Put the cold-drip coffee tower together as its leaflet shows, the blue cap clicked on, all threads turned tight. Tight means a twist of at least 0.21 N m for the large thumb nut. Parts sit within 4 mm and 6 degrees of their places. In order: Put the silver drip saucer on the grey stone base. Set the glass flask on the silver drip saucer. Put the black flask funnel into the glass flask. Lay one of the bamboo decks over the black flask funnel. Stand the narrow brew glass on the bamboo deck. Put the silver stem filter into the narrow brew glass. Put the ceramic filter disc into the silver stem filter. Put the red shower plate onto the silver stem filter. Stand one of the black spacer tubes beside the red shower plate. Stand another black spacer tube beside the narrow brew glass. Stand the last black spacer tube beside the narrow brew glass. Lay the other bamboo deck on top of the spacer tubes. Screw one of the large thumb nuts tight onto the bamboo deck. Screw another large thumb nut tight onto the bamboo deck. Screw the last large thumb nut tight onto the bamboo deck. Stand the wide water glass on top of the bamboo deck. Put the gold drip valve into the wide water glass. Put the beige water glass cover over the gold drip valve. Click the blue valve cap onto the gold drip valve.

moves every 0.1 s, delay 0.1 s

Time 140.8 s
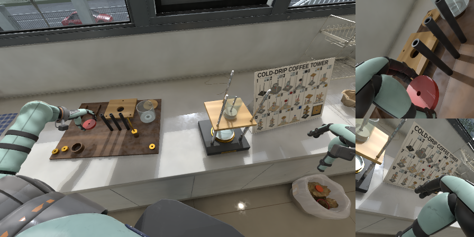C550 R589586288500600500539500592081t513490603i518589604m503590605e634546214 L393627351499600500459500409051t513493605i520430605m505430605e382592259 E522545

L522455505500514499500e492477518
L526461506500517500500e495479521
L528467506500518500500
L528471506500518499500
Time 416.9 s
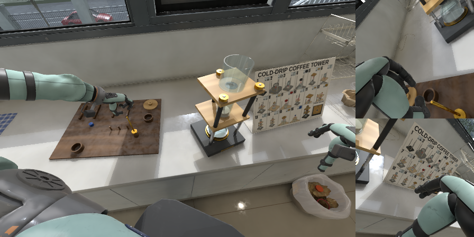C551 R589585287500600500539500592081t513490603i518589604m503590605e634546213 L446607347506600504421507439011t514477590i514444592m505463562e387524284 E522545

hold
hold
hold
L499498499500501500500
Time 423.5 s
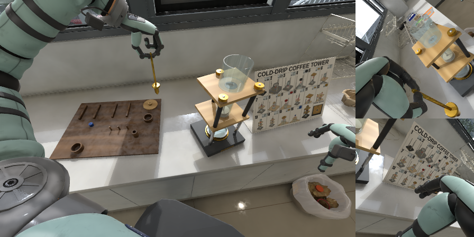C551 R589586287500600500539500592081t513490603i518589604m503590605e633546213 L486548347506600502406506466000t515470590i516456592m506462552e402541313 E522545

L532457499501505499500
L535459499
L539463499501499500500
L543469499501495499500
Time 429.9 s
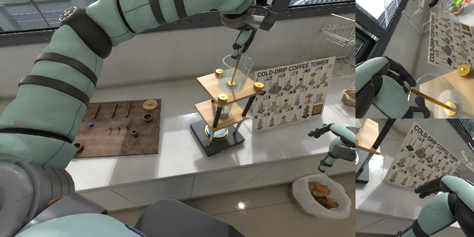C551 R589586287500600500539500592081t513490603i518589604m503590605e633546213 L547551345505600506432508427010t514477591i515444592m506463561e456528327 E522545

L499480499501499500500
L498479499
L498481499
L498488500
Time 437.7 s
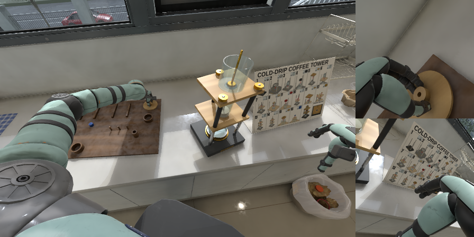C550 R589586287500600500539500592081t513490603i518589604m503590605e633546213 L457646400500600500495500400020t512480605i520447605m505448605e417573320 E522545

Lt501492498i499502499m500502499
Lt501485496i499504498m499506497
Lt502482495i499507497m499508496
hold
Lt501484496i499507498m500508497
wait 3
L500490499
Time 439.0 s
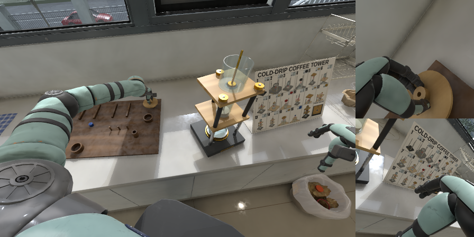C551 R589586287500600500539500592081t513490603i518589604m503590605e634546213 L459640399500600500496500400017t513478604i520448605m505449605e414569319 E522545

L525454485500503500500t501485496e498477503
L526453484500503500500t501484495i499507497m499508496e500476504
L526453484499503500500
L526453484499503499500
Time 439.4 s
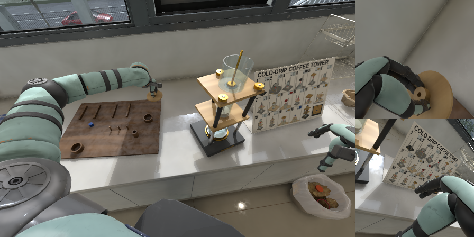C551 R589586287500600500539500592081t513490603i518589604m503590605e633546213 L470619392500600501491501400017t513478604i520449605m505449605e412559320 E522545

L525453484499503499500i498506498
L525453484499503500500
L526453484499503500500
L526453485499503500500
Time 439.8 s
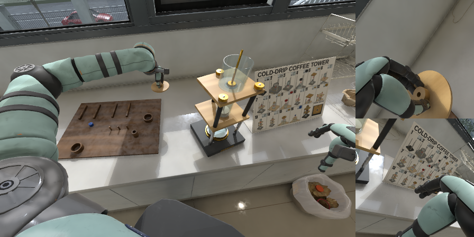C551 R589585287500600500539500592081t513490603i518589604m503590605e633546213 L481599385500600500487500401017t513478604i520448605m505449605e414551322 E522545

L525453485499503500500
L525453484500503500500
L525454484500503500500t500487497m500507498
L525454485500503500500t500490498i499505499m501506498
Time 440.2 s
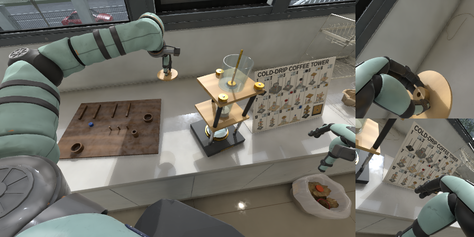C551 R589586287500600500539500592081t513490603i518589604m503590605e633546213 L492579379500600500482500402017t513478604i520448605m505449605e420543324 E522545

L525454485500503500500
L527455483500503500500
L529457482500503500500
L531460481500504500500
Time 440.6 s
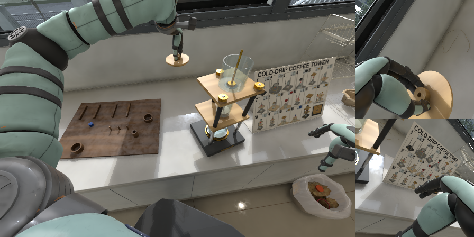C551 R589585287500600500539500592081t513490603i518589604m503590605e633546213 L502562373500600499478500402018t512479604i520448605m506449605e429533326 E522545

L534464480500504500500
L537470477500504500500
L540475475500505499500
L542480474501505499500
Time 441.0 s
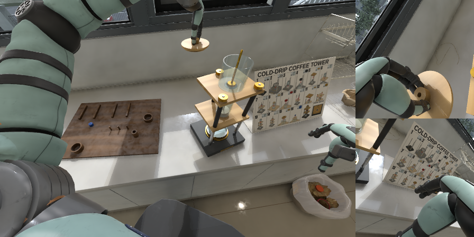C551 R589586287500600500539500592081t513490603i518589604m503590605e633546213 L519544363500600499472499404018t512479605i520448605m506449605e442524326 E522545

L543485474501505500500t501486496
L542491474500505500500m499507497
L538495476500504499500t502484496i499506498m499508497
L528497482501504499500t502484495m499508496
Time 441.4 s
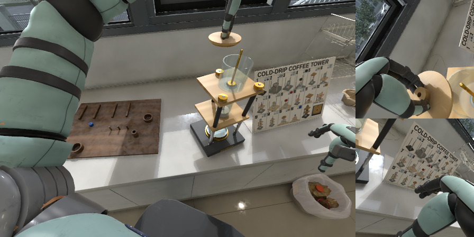C551 R589586287500600500539500592081t513490603i518589604m503590605e633546213 L538538352500600499465499406017t512478604i520448605m506449605e459518323 E522545

L517499488i499507497
L507499494500501499500
hold
Lt501490498i500504499m500506498
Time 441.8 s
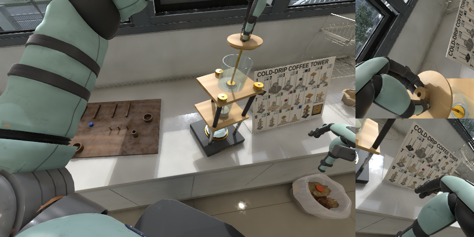C551 R588586287500600500539500592081t513490603i518589604m503590605e633546213 L547538346500600500461500408017t513478604i520448605m505449605e466517322 E522545

hold
hold
L499498499
L498500498
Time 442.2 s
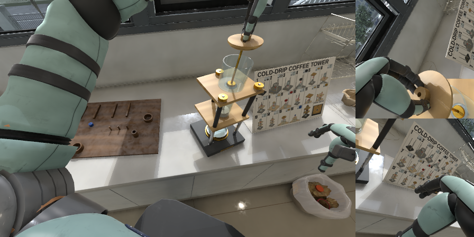C551 R589586287500600500539500592081t513490603i518589604m503590605e633546213 L547538346500600500461500408018t513478604i520448605m505448605e466517321 E522545

L497504496501500501500
L497506496502500502500
L498505498501500501500
L498504499
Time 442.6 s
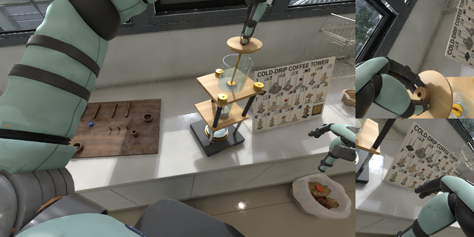C551 R589586287500600500539500592081t513490603i518589604m503590605e633546213 L547540345499600501461501408018t513478604i521448605m505448605e466517322 E522545

L498504499
L498503499
hold
hold
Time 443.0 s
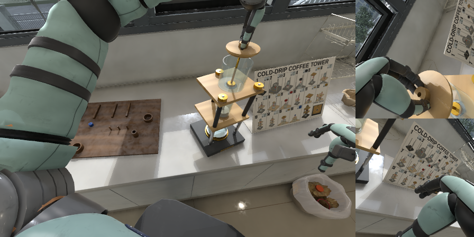C551 R589586287500600500539500592081t513490603i518589604m503590605e633546213 L547542345499600501461501408018t513478604i521448605m505448605e465518322 E522545

hold
hold
hold
L497499499
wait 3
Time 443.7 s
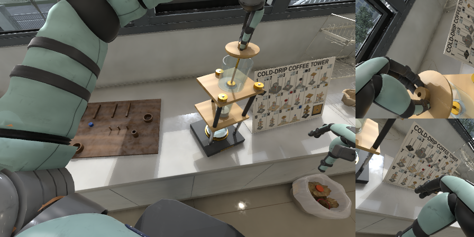C551 R589586287500600500539500592081t513490603i518589604m503590605e633546213 L546543345499600501461501408018t513478604i521448605m505448605e465518322 E522545

L499504500
L499510500500500501500
L499514500
L499514499
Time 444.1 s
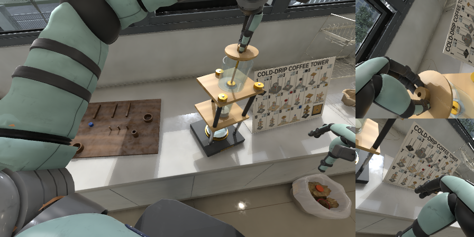C551 R589586287500600500539500592081t513490603i518589604m503590605e633546213 L547545345498600501461500408018t513478604i521448605m505448605e465519323 E522545

L498511499
L498507499
L498503499
hold
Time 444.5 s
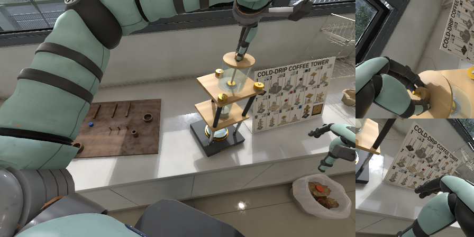C551 R589586287500600500539500592081t513490603i518589604m503590605e633545213 L547551345498600501461500408018t513478604i521448605m505449605e465522324 E522545

hold
Lt500494499i499502500m500503499
Lt500501500i500501500m500501500
Li500499500m500499500
Lt500502500i500498500m500498500
Lt500502500i500497500m500497500
Lt500503500i500497500m500497500
Lt500507500i500490500m500489500
Lt500507500i500489500m500491500
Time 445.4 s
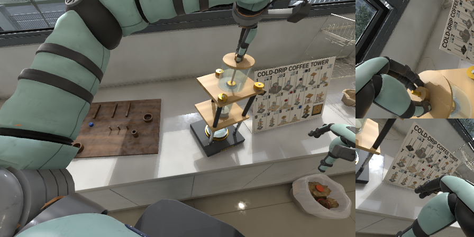C551 R589586287500600500539500592081t513490603i518589604m503590605e633546213 L547551345498600501461500408023t513481605i520445605m506446606e464522324 E522545

Lt500507500i499490500
Lt500501500i499493500m500497500
Lt500497500
Li500499500
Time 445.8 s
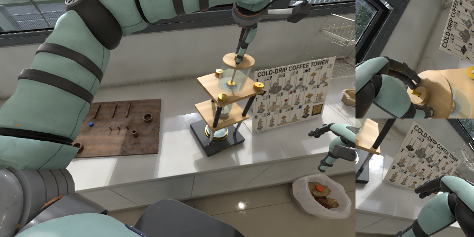C551 R589586287500600500539500592081t513490603i518589604m503590605e633546213 L547551345498600501461500408040t512488605i520434605m506437605e464522324 E522545

Li500499500m500500499
Lt501491499i500504500m500504499
Lt501486497i500507499m500508498
L499494500t501486497i500508499m500506499
L499485499500499500500t500493498m500505499
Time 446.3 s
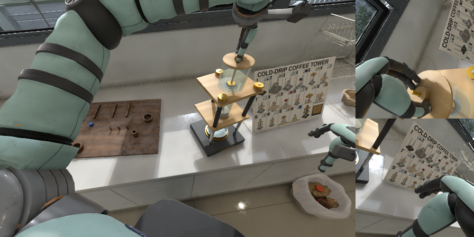C551 R589586287500600500539500592081t513490603i518589604m503590605e633546213 L547551345498600501461500408029t513479604i520436605m506440604e464522324 E522545

L497480499t499510502i500498501m500494502
L495481500500499500500t499514502m500493501
L488489500500498500500t499511502
L477501501500496500500t500504500
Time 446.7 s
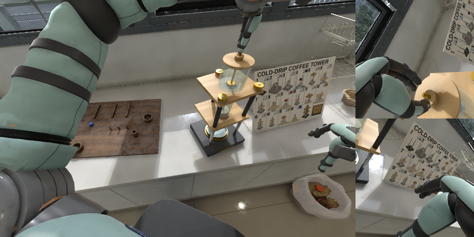C551 R589586287500600500539500592081t513490603i518589604m503590605e633546213 L546544345498600501462500407030t513481604i520438605m506439605e465518323 E522545

L466510503500494500500
L457515504500493500500
L452518504500492500500
L450518504499491500500e458511502
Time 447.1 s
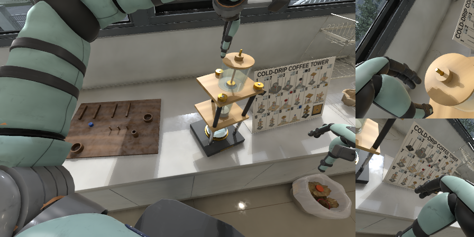C551 R588586287499600500539500592081t513490603i518589604m503590605e633546213 L533548347498600501470501405036t513485604i520437606m506436605e452519324 E522545

L450518504499491500500e458511499
L451518505499492500500
L451518506499492500500
L451518505499491500500
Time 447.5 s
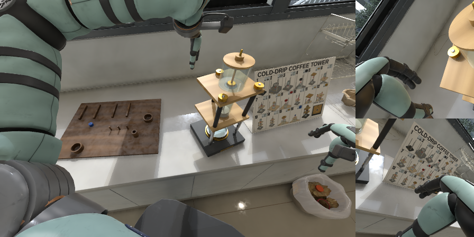C551 R589585287499600500539500592081t513490603i518589604m503590605e633546213 L512557349499600501482501402036t513485604i520437606m506436605e433523324 E522545

L451518505499491501500
L451518505500491501500
L451518504500491500500
L451517503499491500500
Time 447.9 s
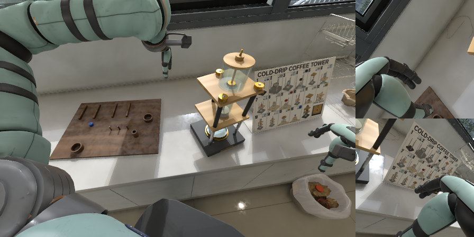C551 R589585287499600500539500592081t513490603i518589604m503590605e633546213 L493564352499600500494500400036t513485604i520437606m506436605e415526318 E522545

L452517503499491501500
L452518503500492501500
L452519504500492500500
L453519504500491500500
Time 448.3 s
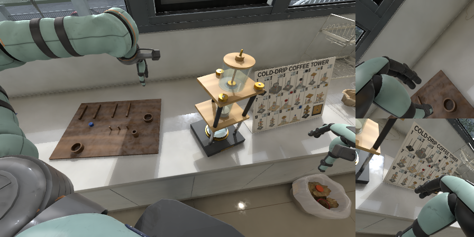C551 R589585287500600500539500592081t513490603i518589604m503590605e633546213 L469574355499600500509500400036t513485604i520437606m506436605e400529307 E522545

L453520503500491500500
L454521503500492500500
L455522503500492500500
L455524503500492500500
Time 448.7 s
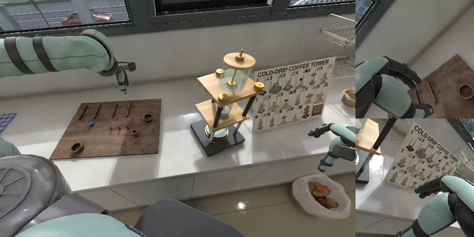C551 R589585287500600500539500592081t513490603i518589604m503590605e634546213 L448584357500600499522499402036t513485604i520437606m506436605e389530295 E522545

L456526503500492500500
L457527503500492501500
L458528503501492501500
L459529503501493500500
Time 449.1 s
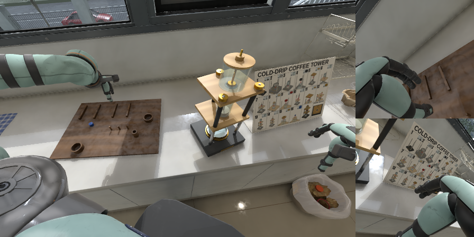C550 R589585287500600500539500592081t513490603i518589604m503590605e634546213 L428596359500600499533499406036t513485604i520437606m506436605e385529287 E522545

L460530502500493500500
L460531502500493500500
L461532502501493500500
L461532503501493500500
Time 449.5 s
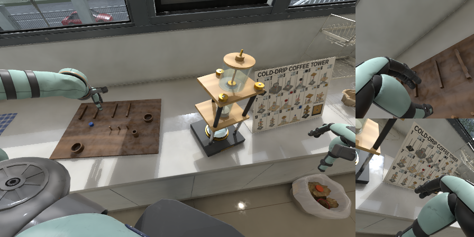C551 R589585287500600500539500592081t513490603i518589604m503590605e634546213 L410610361500600499543499410036t513485604i520437606m506436605e384530286 E522545

L461531503500493500500
L461531503500493501500
L463531502501493501500
L465529502501493500500
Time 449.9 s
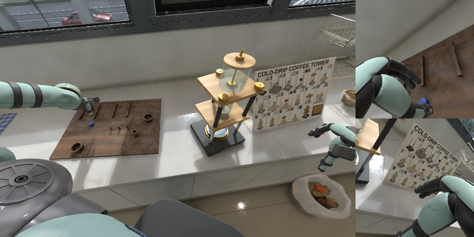C551 R589585287500600500539500592081t513490603i518589604m503590605e634546213 L393625363500600499553499415036t513485604i520437606m506436605e385534289 E522545

L471524502501494500500
L480516501501496500500
L489508501
L497502500500499501500
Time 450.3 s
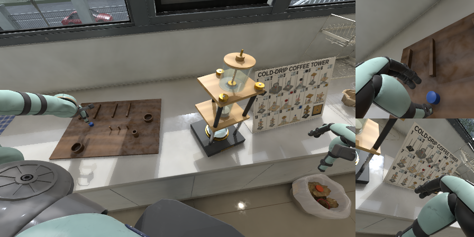C551 R589585287500600500539500592081t513490603i518589604m503590605e634546213 L381636364501600499559499419036t513485604i520437606m506436605e385540293 E522545

hold
hold
hold
L500498499
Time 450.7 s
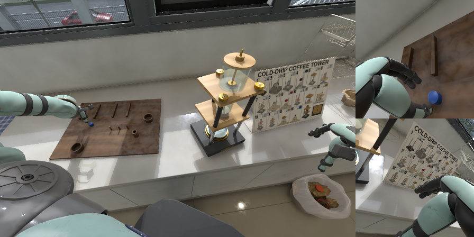C551 R589585287500600500539500592081t513490603i518589604m503590605e634546213 L379638365500600499560499420036t513485604i520437606m506436605e385541294 E522545

L500499499
L500506500501500500500
L500513501
L499516501e505512511
L499516500
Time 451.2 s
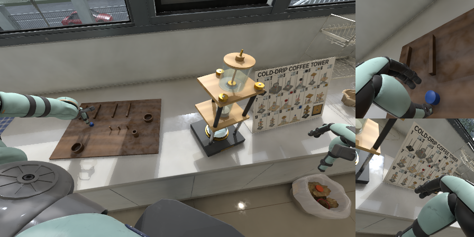C550 R589585287500600500539500592081t513490603i518589604m503590605e634546213 L379641365500600500560500420036t513485604i520437606m506436605e386544295 E522545

L501514500
L501511499
hold
hold
